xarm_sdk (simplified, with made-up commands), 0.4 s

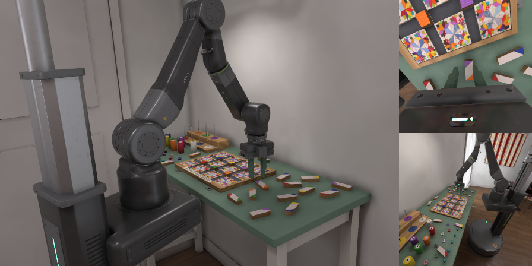R 466 -135 47, 0 1 -100, 86 -52 -1, 34. Base. Camera -456 -707 478, 72 65 -24, 66 -75 -6
arm.set_servo_cartesian([466.4, -135.0, 46.8, -179.7, -0.2, 58.8])
arm.set_gripper_position(260)
base.move(0.0, 0.0, 0.0)

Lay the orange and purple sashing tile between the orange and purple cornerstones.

arm.set_servo_cartesian([464.9, -155.1, 41.3, -180.0, -0.2, 57.6])
base.move(0.2, 0.1, 0.0)
